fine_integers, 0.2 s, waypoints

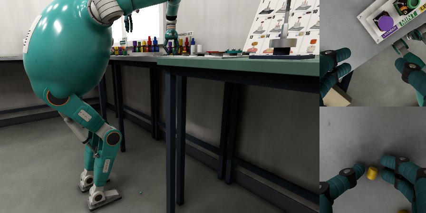R 581 -54 877, -1 -1 -100, 92 -39 -1, 21, tips 0 -19 145, 12 19 146, -12 19 146. L 380 170 1037, 0 0 -100, -64 -77 0, 60, tips 0 40 146, 12 -37 147, -12 -38 147. Base. Camera -270 -1100 883, 56 78 -28, 81 -58 -2
58117,-5410,87666,26115,17383,-249,2111,0,-1948,14530,1151,1850,14624,-1152,1897,14641,38004,16976,103713,-29543,10686,18,6009,0,3953,14555,1151,-3741,14697,-1151,-3793,14652,0,0,0

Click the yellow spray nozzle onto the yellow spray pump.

58103,-5398,87656,26123,17389,-262,1273,0,-1448,14530,1151,1462,14623,-1151,1397,14641,38037,16967,103696,-29543,10686,18,6023,0,3943,14585,1151,-3778,14700,-1152,-3829,14655,4,1,1
